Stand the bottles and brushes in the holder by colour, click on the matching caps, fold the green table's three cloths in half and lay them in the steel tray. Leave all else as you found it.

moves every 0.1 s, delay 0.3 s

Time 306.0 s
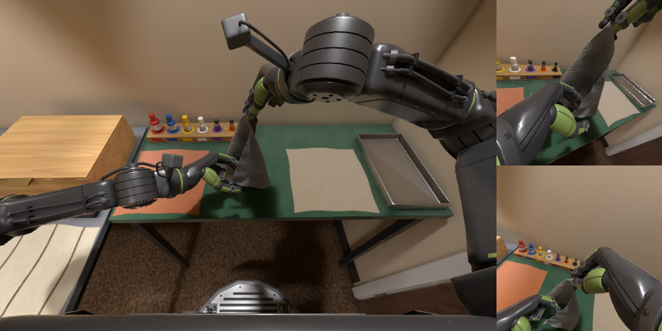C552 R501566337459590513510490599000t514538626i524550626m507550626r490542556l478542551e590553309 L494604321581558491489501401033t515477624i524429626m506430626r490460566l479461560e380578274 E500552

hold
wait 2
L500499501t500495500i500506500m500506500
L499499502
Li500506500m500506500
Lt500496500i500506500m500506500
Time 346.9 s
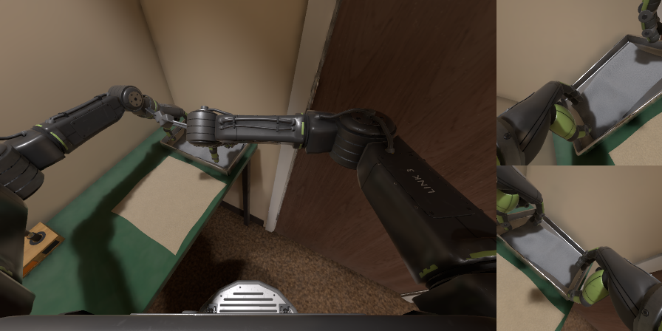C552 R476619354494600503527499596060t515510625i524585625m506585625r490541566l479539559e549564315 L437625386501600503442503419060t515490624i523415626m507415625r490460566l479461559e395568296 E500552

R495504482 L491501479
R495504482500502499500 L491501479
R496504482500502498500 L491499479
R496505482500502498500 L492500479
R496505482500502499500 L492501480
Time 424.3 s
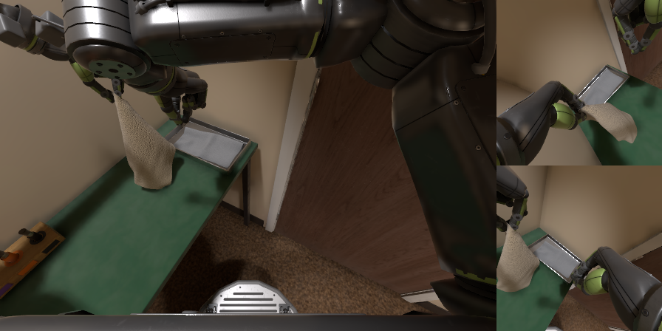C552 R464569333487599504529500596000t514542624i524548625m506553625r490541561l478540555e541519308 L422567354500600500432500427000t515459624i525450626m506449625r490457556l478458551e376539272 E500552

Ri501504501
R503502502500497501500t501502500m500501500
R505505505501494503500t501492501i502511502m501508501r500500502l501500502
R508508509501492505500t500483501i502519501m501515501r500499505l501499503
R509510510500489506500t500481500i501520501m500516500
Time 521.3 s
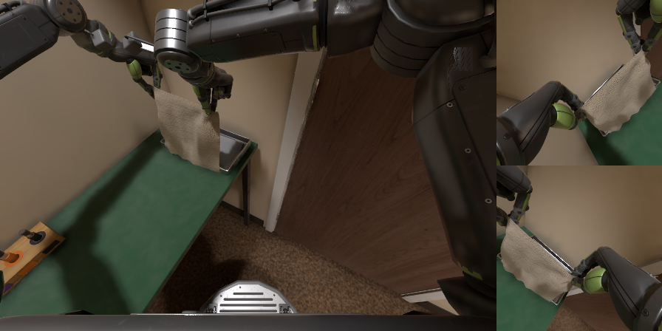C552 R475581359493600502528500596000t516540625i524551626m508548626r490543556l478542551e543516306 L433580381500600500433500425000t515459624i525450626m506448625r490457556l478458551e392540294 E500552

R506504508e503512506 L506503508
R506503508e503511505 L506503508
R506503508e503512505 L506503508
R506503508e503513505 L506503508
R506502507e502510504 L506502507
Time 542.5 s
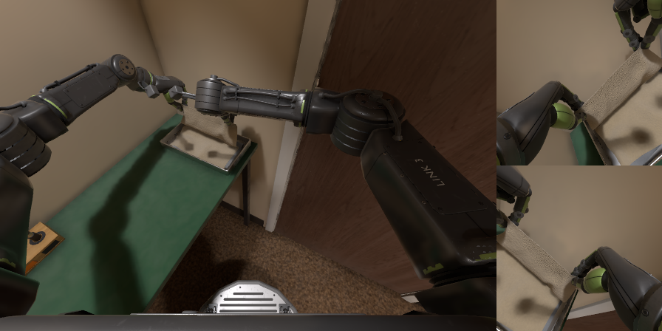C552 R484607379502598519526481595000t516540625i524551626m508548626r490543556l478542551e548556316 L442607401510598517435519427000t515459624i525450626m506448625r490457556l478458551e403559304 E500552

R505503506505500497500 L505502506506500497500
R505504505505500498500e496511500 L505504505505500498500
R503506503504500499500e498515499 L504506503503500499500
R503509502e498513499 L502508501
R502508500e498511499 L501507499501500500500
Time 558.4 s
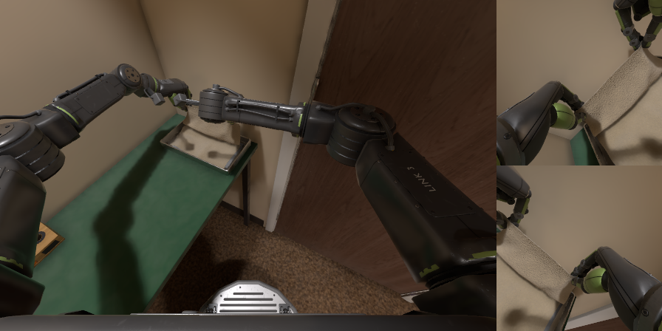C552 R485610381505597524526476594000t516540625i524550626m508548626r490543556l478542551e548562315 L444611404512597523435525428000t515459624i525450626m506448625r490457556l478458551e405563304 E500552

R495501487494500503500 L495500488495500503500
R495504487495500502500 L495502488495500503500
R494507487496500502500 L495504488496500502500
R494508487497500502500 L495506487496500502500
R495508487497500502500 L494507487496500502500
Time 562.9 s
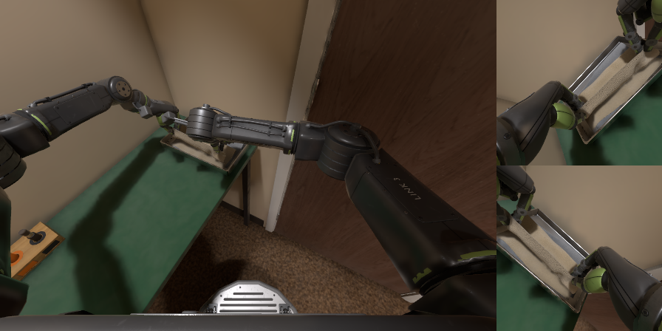C552 R475622362493600502527500596000t516541625i524551626m508549626r490543556l478542551e546571313 L434621386500600500433500426000t515459624i525450626m506448625r490457556l478458551e396560298 E500552

R506484507502500499500 L506485507503500499500
R506485508503500499500 L506486507503500499500
R506485508503500499500 L505485507503500498500
R506484507503500498500 L506485507503500498500
R506484507503500498500 L506486507504500498500
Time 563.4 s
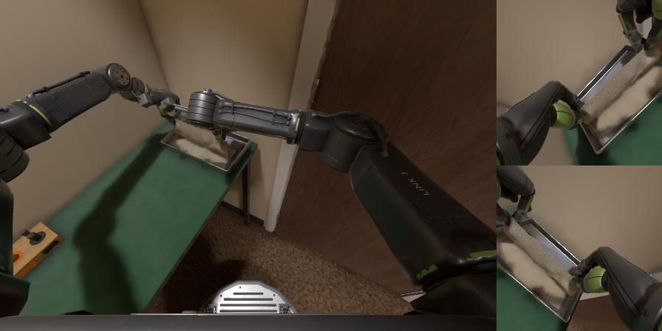C552 R477614367495600506527496596000t516541625i524551626m508549626r490543556l478542551e547566314 L436613391502600505433505426000t515459624i525450626m506448625r490457556l478458551e397558299 E500552

R506486508504500498500e501490501 L506487508505500498500
R507487510505500498500e501491501 L507488509505500498500
R508488510505500498500e501492501 L507488510505500498500
R508488510505500498500 L507488510505500498500
R508488510505500497500 L507489509505500497500
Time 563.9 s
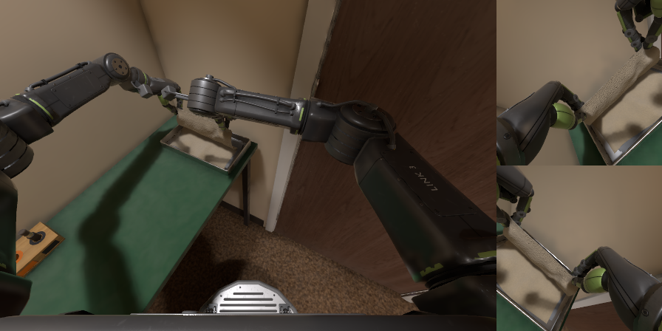C552 R480606372499599513527488596000t516541625i524551626m508549626r490543556l478542551e548562315 L439606396506599512434513426000t515459624i525450626m506448625r490457556l478458551e399557301 E500552

R508488510505500497500 L507489509505500497500
R507489510505500498500 L506491509506499497500
R507491509506500497500 L506493508506499497500
R507493509506500497500 L507494508506500498500e506502504
R507495509506500497500 L507495508506500498500e507502506
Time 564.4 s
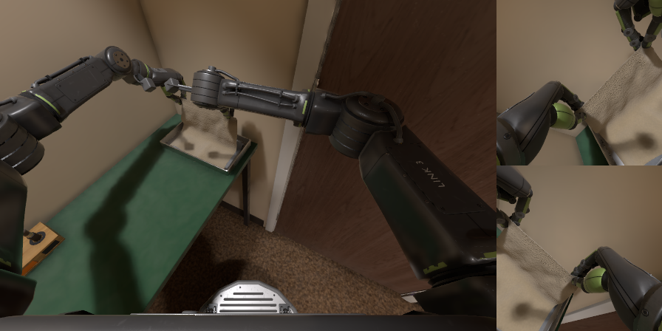C552 R484600379503598522526478594000t516541625i524551626m508548626r490543556l478542551e549558316 L443601402511597521435523428000t515459624i525450626m506448625r490457556l478458551e402557303 E500552

R507498508506500497500 L506499507506500497500
R506502507506500497500 L505505505505500497500
R505509505506500497500 L504510503505500497500
R503514503506500497500 L503513502505500497500
R502517501 L502515501504500498500
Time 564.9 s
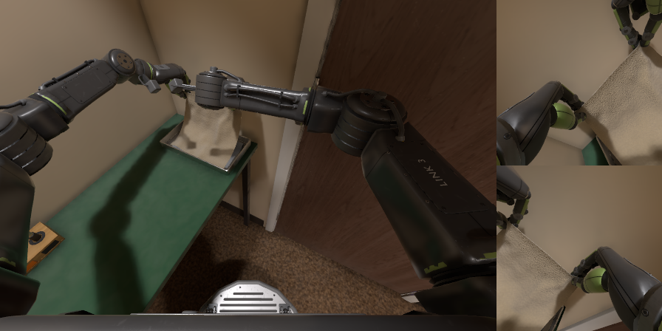C552 R487598385509594532524466591000t516541625i524551626m508548626r490543556l478542551e549556316 L446599407516594531436534431000t515459624i525450626m506448625r490457556l478458551e404559304 E500552

R502516500502500500500 L501515500
R502515500501500500500 L502513499501500500500
R502512500 L502511499
R501509499 L501508499
R501506499501500500500 L501505498
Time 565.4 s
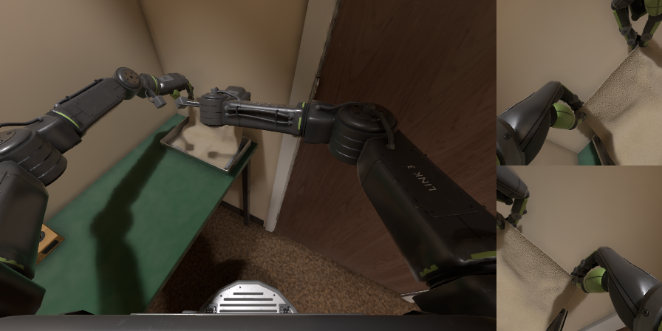C552 R489607387512591539523459588000t516540625i524551626m508548626r490543556l478542551e549561315 L446607409519591537438540433000t515459624i525450626m506449625r490457556l478458551e405566303 E500552

L501501498
hold
hold
hold
hold
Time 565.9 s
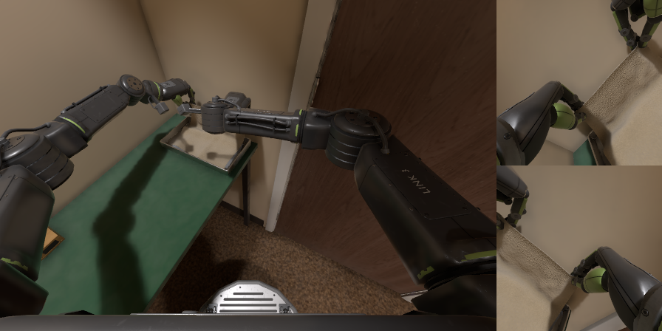C552 R489611387512591540523459588000t516540625i524551626m508548626r490543556l478542551e548564315 L447611409519591537438541433000t515459624i525450626m506449625r490457556l478458551e406569303 E500552

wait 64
R500500497499500500500 L500499497499500500500
R499500495497500501500 L499500495498500501500
R498500493495500502500 L499500494496500502500
R498500492495500503500 L498500492495500503500
R497501491494500503500 L498501491494500503500
R497502491494500503500 L498500492494500503500
R496502490494500503500 L497500491495500503500
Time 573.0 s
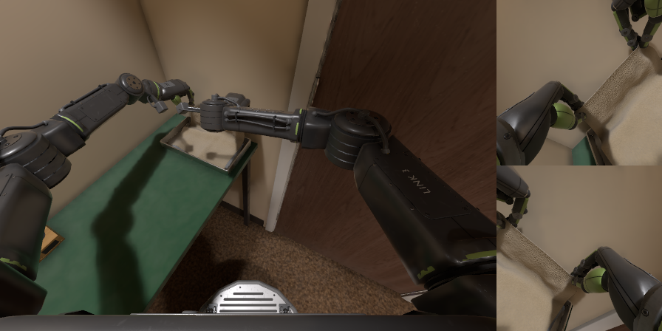C552 R488611385510593535524464590000t516541625i524551626m508548626r490543556l478542551e548564315 L446612408518593533437536432000t515459624i525450626m506449625r490457556l478458551e406568303 E500552

R496503489494500503500 L497501490495500503500
R495503489494500503500 L496502490494500503500
R496502490495500503500 L496501490494500503500e501492503
R496502490495500503500 L496502490494500503500
R495503489494500503500 L496501490495500504500
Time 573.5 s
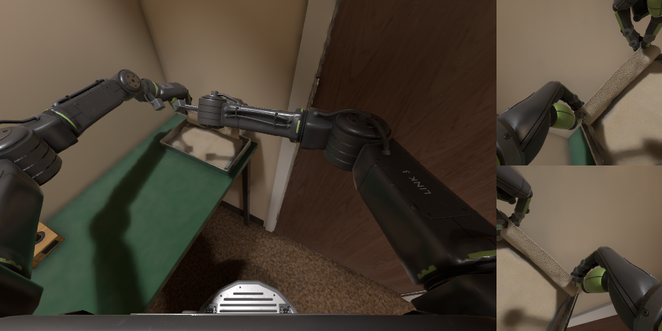C552 R485613380505597523526476594000t516541625i524551626m508548626r490543556l478542551e548565315 L444614403512597523435525428000t515459624i525450626m506448625r490457556l478458551e404565303 E500552

R495505488494500503500 L496504489495500503500
R495507487495500503500 L495505488495500503500
R494508487495500503500 L495506487494500503500
R494509487495500503500 L494506487494500503500
R494510488496500502500 L494508488495500503500
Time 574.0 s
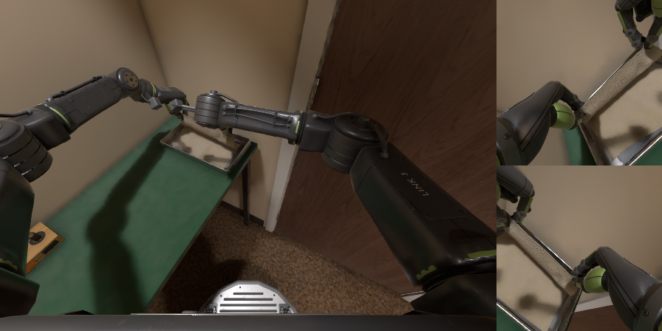C552 R481616374500599513527488596000t516541625i524551626m508548626r490543556l478542551e548567314 L440616398507599513434514426000t515459624i525450626m506448625r490457556l478458551e402561303 E500552

R495510489496500502500 L495509489496500502500
R496510491497500502500 L496509490497500502500
R497509492497500502500 L497508491497500502500
R498506494 L499505494
R499504496499500501500 L499503495499500501500
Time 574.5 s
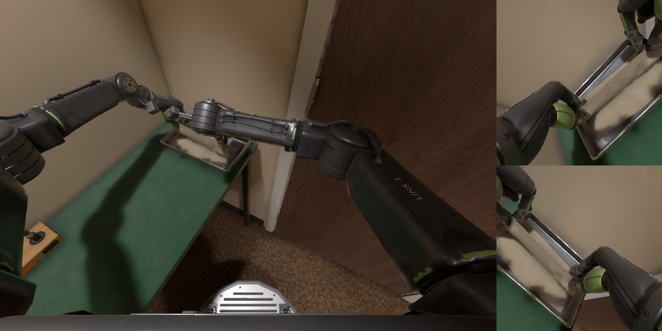C552 R478622367495600505527497596000t516541625i524551626m508549626r490543556l478542551e546571313 L437622391502600503434504425000t515459624i525450626m506448625r490457556l478458551e400561301 E500552

hold
R501499498
hold
hold
L501499499
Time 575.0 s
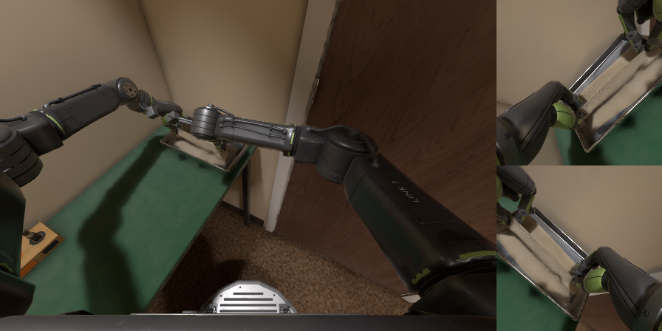C552 R476625365494600502527500596000t516541625i524551626m508549626r490543556l478542551e546573313 L435624389500600501434500425000t515459624i525450626m506448625r490457556l478458551e399562300 E500552

hold
hold
hold
R501499499
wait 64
R502496500 L502495500
R503492502501499499500 L503492501
R503488503e500491502 L503489502501500499500
R504486504502500499500e501490502 L503487503502500499500
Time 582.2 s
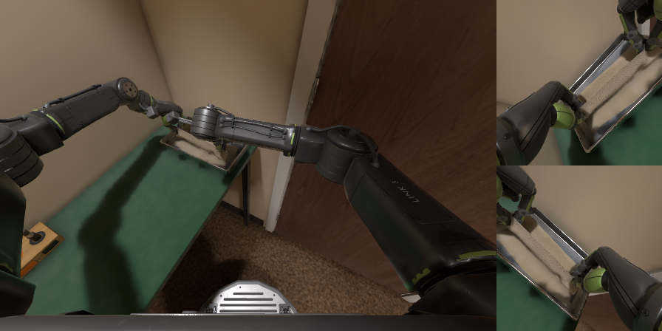C552 R476625365494600502527500596000t516541625i524551626m508549626r490543556l478542551e546573313 L435624389500600500434500425000t515459624i525450626m506448625r490457556l478458551e399562301 E500552

R504485504e500491502 L503485503502500499500
R504485504502500499500 L504486503502500499500
R504485504 L504486504502500499500
R504486504502500500500 L504486504502500499500
R504486505502500499500 L504486504502500499500
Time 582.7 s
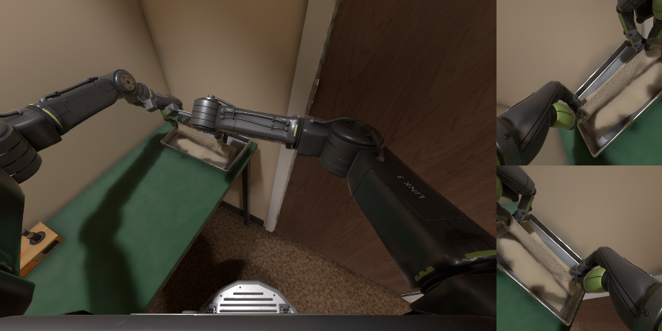C552 R478619368495600504527497596000t516541625i524551626m508549626r490543556l478542551e547569314 L437618391502600503434503425000t515459624i525450626m506448625r490457556l478458551e400560301 E500552

R504486505503500499500 L504487504503500499500
R505487505504500498500 L505488505504501498500
R506488507504500498500 L505489505504500498500e503497503
R506488508504500498500 L506489506504500498500
R506489507505500498500 L506488507505500497500
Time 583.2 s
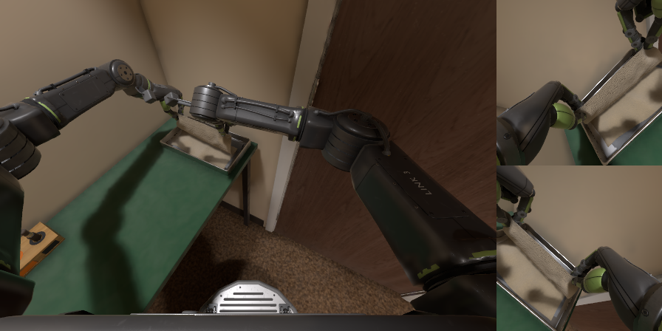C552 R480612371497600509527492596000t516541625i524551626m508549626r490543556l478542551e547566315 L438612395504600508434508426000t515459624i525450626m506448625r490457556l478458551e400558302 E500552

R506489507505500497500 L506489506505500497500
R506488508505500497500 L505490506505500498500
R506489508505500498500 L505490507505500498500
R507490508505500498500 L506491507505500497500
R507492509505500497500 L507492508506500497500
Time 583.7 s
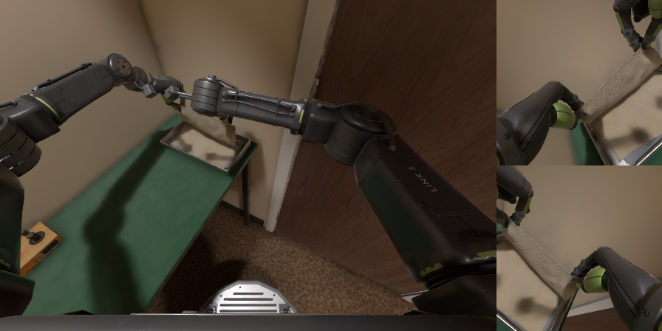C552 R483606376502598518526482595000t516541625i524551626m508548626r490543556l478542551e548562315 L441606399509598516434518427000t515459624i525450626m506448625r490457556l478458551e401557302 E500552

R507493509506500497500 L507494509506500497500
R507494509507500497500e501496500 L507495509506500497500
R508495510506500497500e501495500 L507495508506500497500
R507502508505500497500 L506501506505500498500
R504510504505500498500 L504508504504500498500
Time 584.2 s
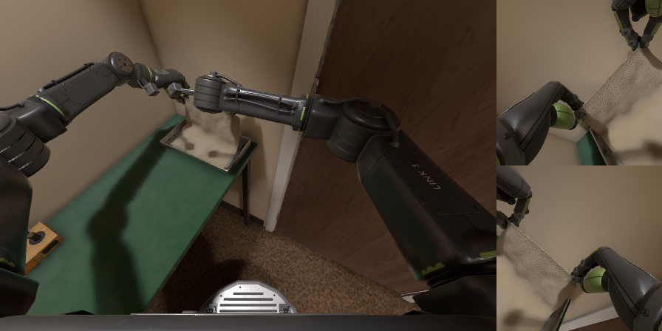C552 R486602382507596528524472593000t516541625i524551626m508548626r490543556l478542551e549560315 L444602405514596526435529429000t515459624i525450626m506448625r490457556l478458551e403559303 E500552

R503513503505500498500 L503510504505500498500
R503513503504500498500 L503512502504500498500
R502513501 L502512501
R502513499 L501512499
R501513499 L501512498501500500500
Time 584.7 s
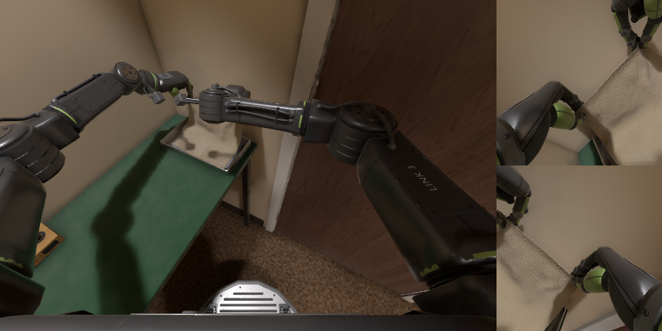C552 R488606386512592537523462590000t516541625i524551626m508548626r490543556l478542551e549562315 L446606409518592534437538433000t515459624i525450626m506449625r490457556l478458551e405564304 E500552

R501514499 L501511498
R500514498e496515497 L501512497499499501500
R500513497499500501500e497515497 L500511496498500501500
R500513495497500502500 L500511495497500502500
R499512495496500502500 L499511494496500502500
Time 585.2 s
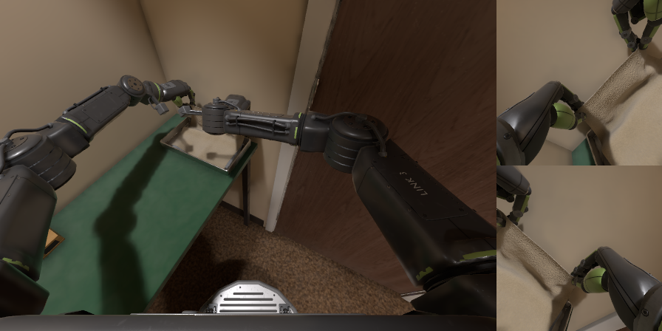C552 R488614387512592537523461589000t516541625i524551626m508548626r490543556l478542551e548566314 L447613409519591536437539433000t515459624i525450626m506449625r490457556l478458551e407570304 E500552

R498511494495500502500 L498509493496500502500
R497510493495500503500 L497509492495500503500
R497510492494500504500 L496508492494500504500
R496509491493500504500 L497507491493500504500
R496507490493500504500 L497505490493500504500e502492502
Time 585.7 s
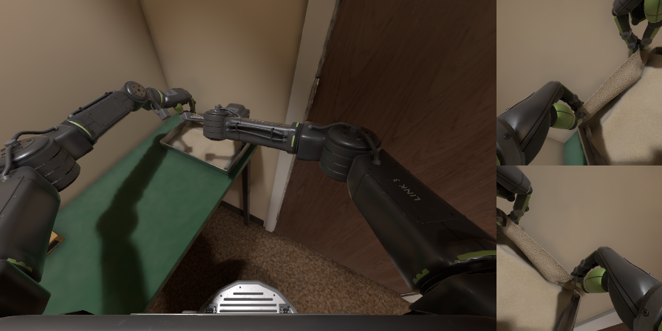C552 R487621384509595531524468592000t516541625i524551626m508548626r490543556l478542551e547572313 L445620406516594529436532430000t515459624i525450626m506448625r490457556l478458551e408571304 E500552

R495505489493500504500e498498500 L496503489493500504500
R495504488493500504500e498497501 L494502489493500504500
R494503488493500504500 L494503489493500504500
R495503488494500503500 L495502488493500503500
R495502488495500503500 L495500488494500503500
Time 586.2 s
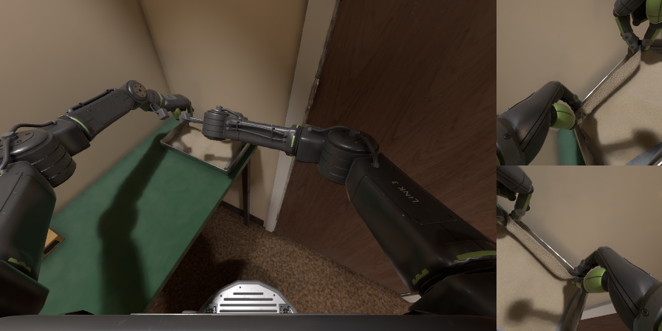C552 R484626379502598518526482595000t516541625i524551626m508548626r490543556l478542551e547574313 L442625401509598516434518427000t515459624i525450626m506448625r490457556l478458551e408568305 E500552

R495501488495500503500 L495499489495500503500
R496500490496500502500 L496499490496500502500
R497499492497500501500 L497500492497500502500
R498499494498500501500 L499500494
L501499496
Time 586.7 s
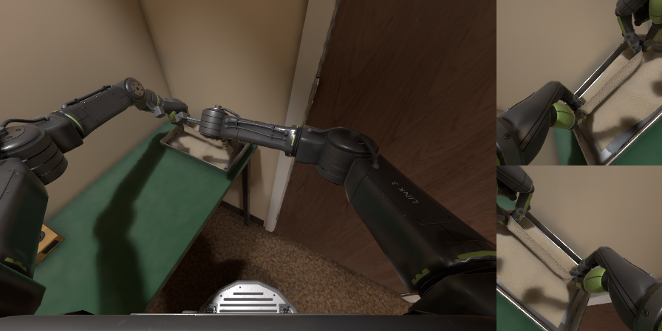C552 R480628372496600507527494596000t516541625i524551626m508549626r490543556l478542551e547574313 L439626396503600505433506426000t515459624i525450626m506448625r490457556l478458551e406565304 E500552

R501499498
R501499499
hold
hold
hold
hold
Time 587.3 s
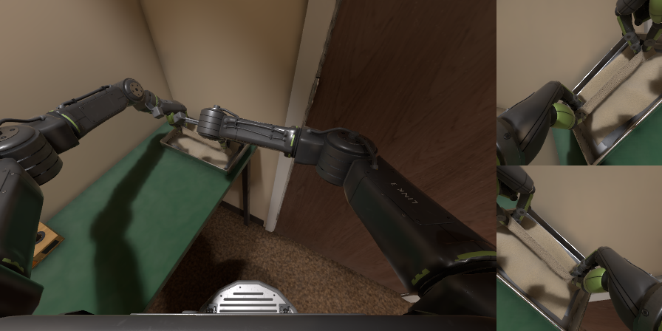C552 R479628371495600505527496596000t516541625i524551626m508549626r490543556l478542551e546575312 L438626394502600503433503426000t515459624i525450626m506448625r490457556l478458551e404564303 E500552

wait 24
R500499497 L500498497
R499500495 L498499495
R497500492501500500500 L497499493501500499500
R496500491 L497500492
R496501491501500499500 L497500492501500499500
R497501491502500499500 L497500492502500499500
R497501491 L497500492
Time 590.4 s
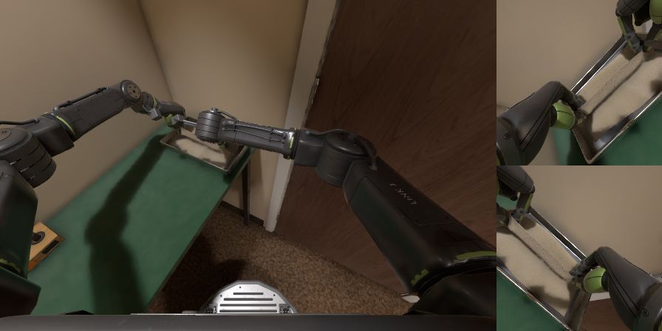C552 R478628368495600506527496596000t516541625i524551626m508549626r490543556l478542551e546575312 L437627392503600504433505426000t515459624i525450626m506448625r490457556l478458551e402564302 E500552

R497502491502500499500 L497500492502499499500
R497502491502500499500 L498501492502500499500
R497502491502500499500 L497502492502500499500
R497503492502500499500 L498502493502500499500
R498502493502500499500e495498500 L498502494502500499500
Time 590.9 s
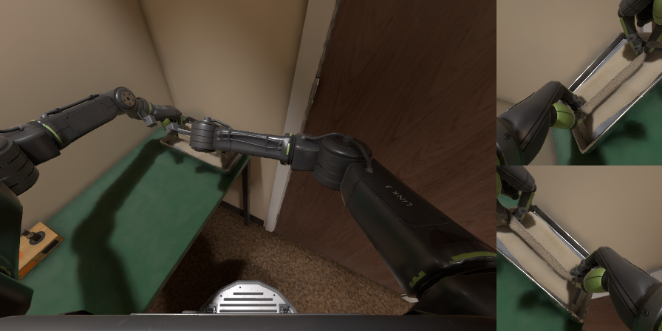C552 R476630364497600509527492596000t516541625i524551626m508549626r490543556l478542551e545577312 L435628388504600507434508425000t515459624i525450626m506448625r490457556l478458551e397565298 E500552

R499501495e497498500 L499501496
R500500497 L500500497501500500500
L501499498
hold
hold
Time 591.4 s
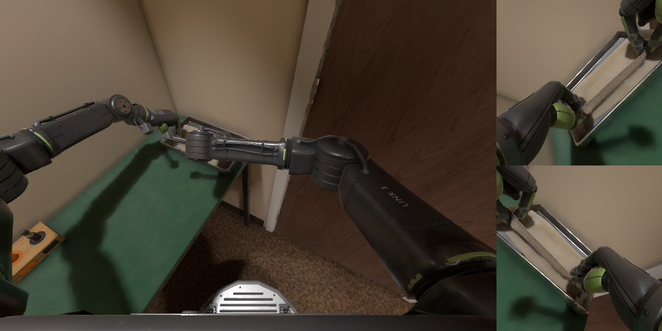C552 R474631361498599512527489596000t516541625i524551626m508549626r490543556l478542551e544577311 L433629386506599510434511426000t515459624i525450626m506448625r490457556l478458551e393566295 E500552

Rt500513496i498495498m498494497r500500501 Lt501491497i498505498m499504498r500500501l500500501
Rt499503498i499502500m499503499r500499502l500500502 Lt501498499i499498500m500498499r500501502l500500503
Rt499493499i500509500m500511499r500498505l501498503 Lt500507500i500488501m500491500r500501505l501502507
Rt499489499i500514500m500514499r500498508l501497507 Lt500511500i500485501m500489500r500502505l501502504
Rt499488500i500511500m499513500l501498506 Lt500511501i499488500m500490501l500501503
R501499498501500500500t500493500i500505499m499506500r500499505 Lt500506500i499496499m500495500r500500502l500500502
Rt500498500r500500502l500500502 Lt500502500m500499500r500500502
Ri500499500 Lr500500502
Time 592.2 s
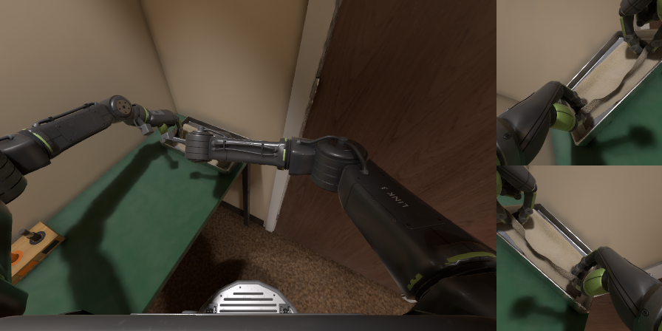C552 R474632361498599512527489596007t515536624i524559626m507558625r490541561l479540555e543578311 L433630386506599510434512426008t515464624i525440626m506441625r490458561l478460556e393566294 E500552

Rr500500501 Li500501500r500500502l501500501
Lr500500502
Ll500500501
Lr500501501l500501501
R500498499 L501498498r500501501
R500496498 L500496497
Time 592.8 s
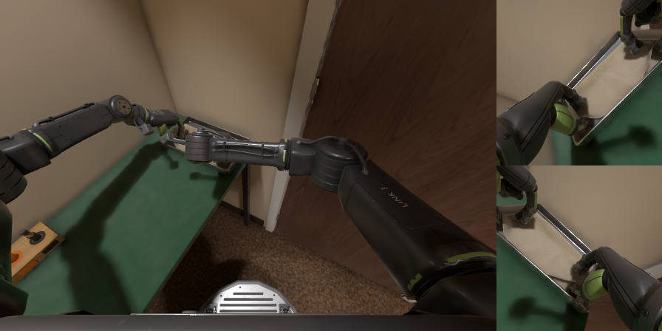C552 R474632361499599513527488596019t515530624i524563626m506564625r490540566l478539559e543578311 L433630386506599510434512426018t515470624i523437626m506437625r490459565l478460559e393566294 E500552

R500494496 L499494496
R499493495 L499493495
R498492494 L498491494e495492496
R498490493 L498489493
R498487493 L498487493
R498485494 L498485493
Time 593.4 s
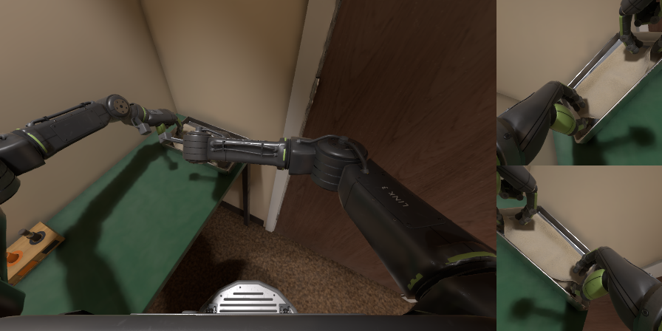C552 R473629360498599513527488596019t515530624i524563626m506564625r490540566l478539559e543577311 L433628384506599510434512426018t515470624i523437626m506437625r490460566l478461560e391565293 E500552

R498482494 L498481494
R498477494 L498476495
R499473495e496484504 L500473495
R500471496e499477505 L500471497
R500473497e498475505 L500474497
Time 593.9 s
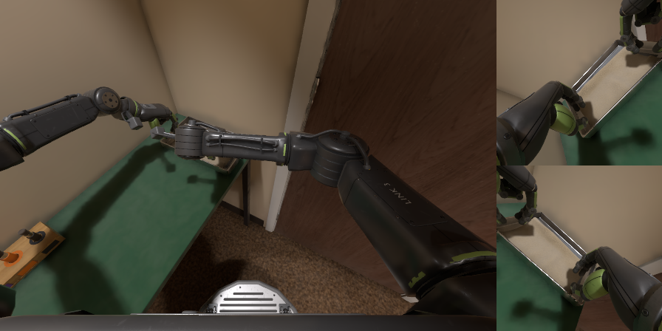C552 R472621357498599513527488596019t515530624i524563626m506564625r490540566l478539559e543574312 L431619382506599511434512426018t515470624i523437626m506437625r490460566l478461560e388561290 E500552

R500479498 L501478498
R500486498 L501485498
R501493498
hold
hold
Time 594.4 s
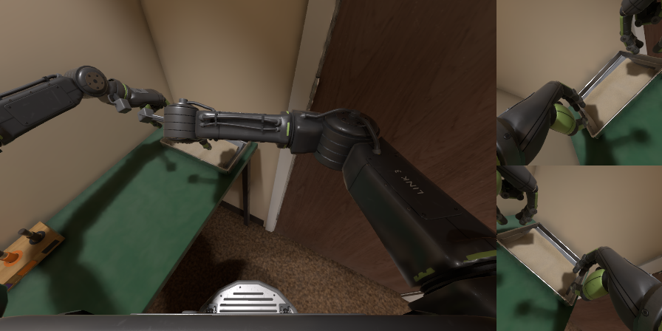C552 R471608356498599513527488596019t515530624i524563626m506564625r490540566l478539559e543564314 L431606381506599511434512426018t515470624i523437626m506437625r490460566l478461560e385555288 E500552

L501498499
E507500
E526497
E556493
E588488
E617484
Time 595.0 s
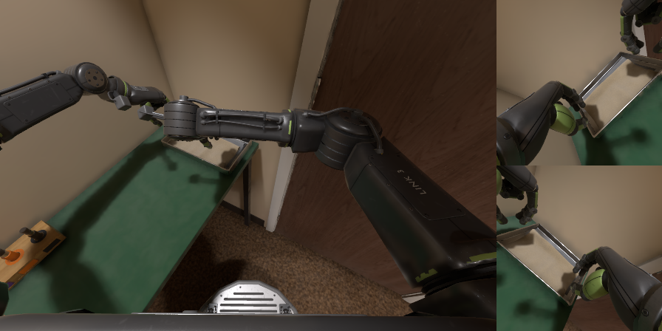C552 R473608356499599513528488595019t515530624i524563626m506564625r490540566l478539559e544564314 L433606381506599510432512427018t515470624i523437626m506437625r490460566l478461560e386554290 E501552

E638481
E648480
E649480
E639482
R500498499 E619484
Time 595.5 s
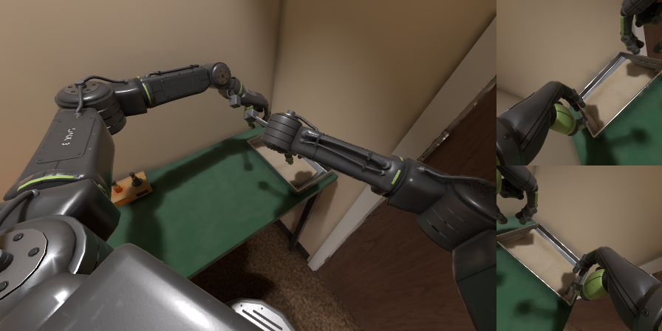C548 R543609350506599511574488566019t515530624i524563626m506564625r490540566l478539559e580565277 L522607393510599506404512474018t515470624i523437626m506437625r490460566l478461560e434556341 E533548

E591488
E556493
hold
hold
hold
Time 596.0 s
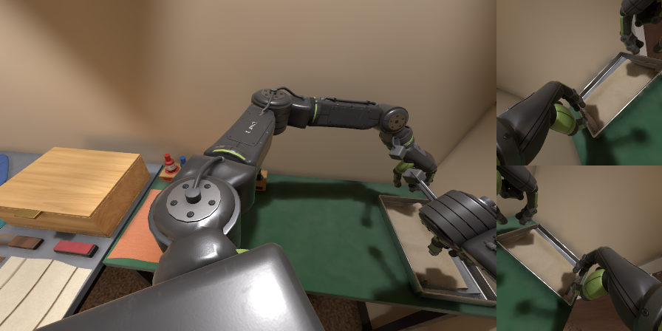C543 R607610297512599505599488505019t515530624i524563626m506564625r490540566l478539559e591566216 L618609343512599498409512540018t515470624i523437626m506437625r490460566l478461560e516557357 E572542

hold
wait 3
B499500503
B496500510
B492499519
B488499528
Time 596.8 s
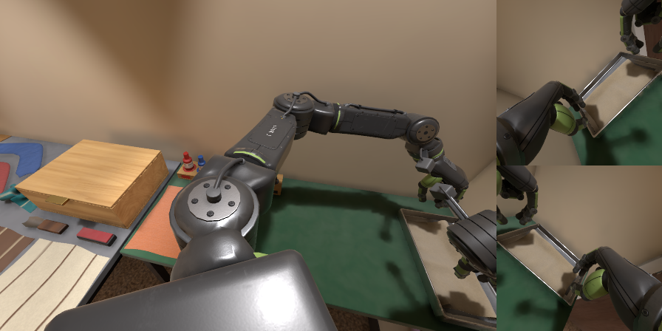C542 R611611290512599505599488499019t515530624i524563626m506564625r490540566l478539559e590567210 L625609336511599497411512545018t515470624i523437626m506437625r490460566l478461560e524557356 E575542

B484499537
B481498545
B478498552
B476498557
B473497563
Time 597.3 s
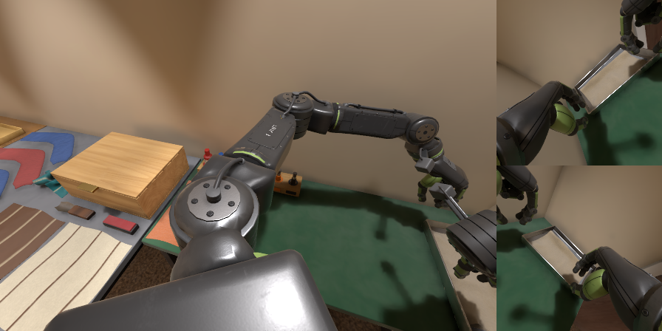C543 R611611290512599505599488499019t515530624i524563626m506564625r490540566l478539559e590567209 L624609336511599497411511545018t515470624i523437626m506437625r490460566l478461560e526557356 E575542

B471496568
B470496572
B468496576
B467496578
B467496580
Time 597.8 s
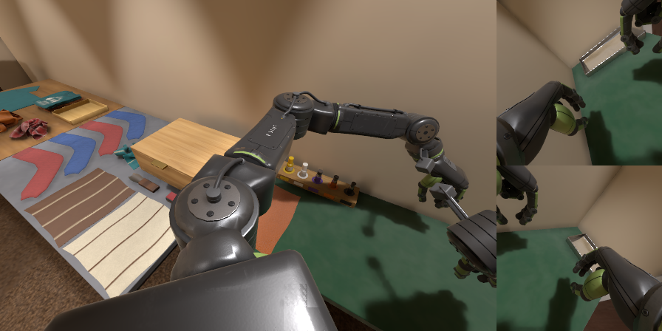C543 R611611290512599505599488499019t515530624i524563626m506564625r490540566l478539559e591567208 L624609336511599497411512545018t515470624i523437626m506437625r490460566l478461560e529557355 E575542

B467496580
B467496579
B467496578
B468496576
B470497572
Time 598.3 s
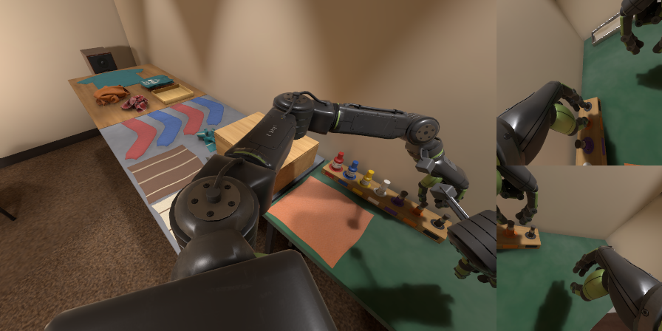C543 R611611290512599505599488499019t515530624i524563626m506564625r490540566l478539559e591567208 L625609336512599497411512545018t515470624i523437626m506437625r490460566l478461560e530557355 E575542

B471497568
B474497561
B477497556
B479498549
B482499542
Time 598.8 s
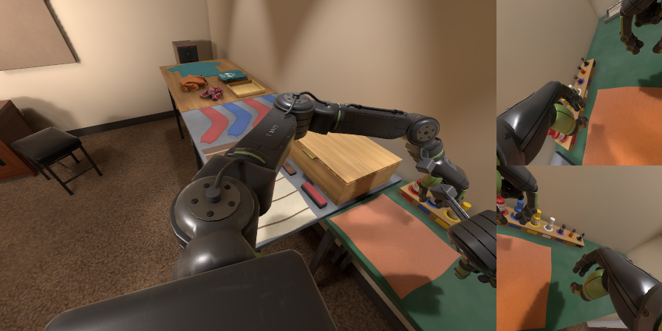C543 R611611290512599505599488499019t515530624i524563626m506564625r490540566l478539559e591567208 L625609336512599497411512545018t515470624i523437626m506437625r490460566l478461560e529557355 E575542

B486499535
B489499526
B492499517
B497500508
hold
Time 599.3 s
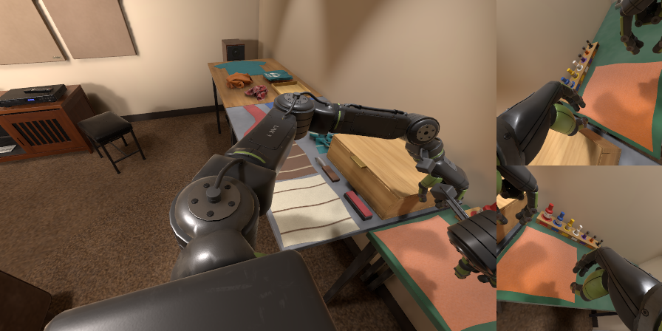C543 R612611290512599505599488499019t515530624i524563626m506564625r490540566l478539559e591567210 L625609336512599497411512545018t515470624i523437626m506437625r490460566l478461560e527558355 E575542

hold
hold
hold
hold
E492500
